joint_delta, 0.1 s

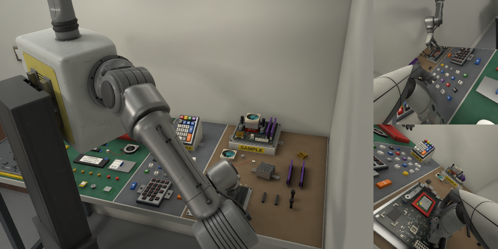R joints -10 63 -50 128 1 -38 42, 353 -277 34, 2 0 -100, 85 53 2, 6, tips 17 34 122, 18 67 124, 7 46 75, -11 43 67. L joints 27 72 -65 139 58 -42 -11, 378 191 133, 0 0 -100, -14 99 0, 104, tips 9 10 133, 25 -112 135, 7 -113 135, -11 -113 131. Torso joints 905. Base. Camera -307 -903 880, 54 67 -51, 75 -66 -7

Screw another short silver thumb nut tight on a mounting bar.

R679617324479693674278501t500500500i499500500m500500502r500501504 L499500500499499501499500 T501 B500500500
